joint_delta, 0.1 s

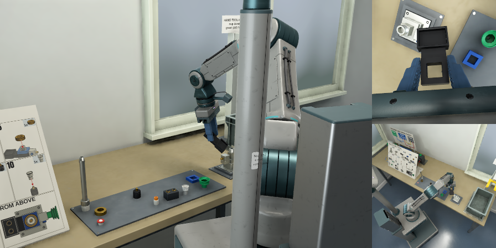R joints 32 38 44 95 -43 64 -18, 595 -56 158, 1 -22 -98, -73 66 -16, 39. Torso joints 498. Base. Camera -665 463 610, 91 -30 -29, -31 -95 1

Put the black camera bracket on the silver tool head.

R483487478530380490382461 B500500500
